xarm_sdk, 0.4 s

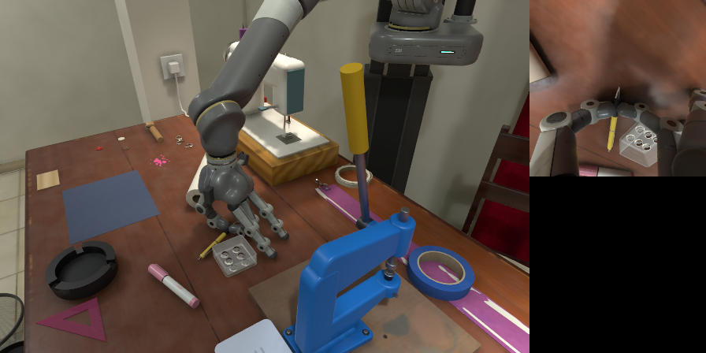R 677 -371 764, 1 1 -100, 20 98 1, 2, tips 0 -16 157, 30 118 163, 0 9 159, -30 118 163. Camera 1219 -133 1293, -80 -23 -55, -25 97 -3
arm.set_servo_cartesian([677.5, -370.7, 763.9, 179.4, 0.3, 168.5])
arm.set_gripper_position(13)
arm.move_thumb(0.0, -16.4, 157.4)
arm.move_index(30.3, 117.7, 162.7)
arm.move_middle(0.0, 9.3, 159.3)
arm.move_ring(-30.3, 117.6, 163.2)

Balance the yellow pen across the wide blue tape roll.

arm.set_servo_cartesian([676.5, -372.1, 784.8, 180.1, 0.0, 168.6])
arm.set_gripper_position(0)
arm.move_thumb(0.0, -13.7, 156.5)
arm.move_index(30.3, 105.8, 171.1)
arm.move_middle(0.0, 5.6, 157.7)
arm.move_ring(-30.3, 111.5, 167.8)
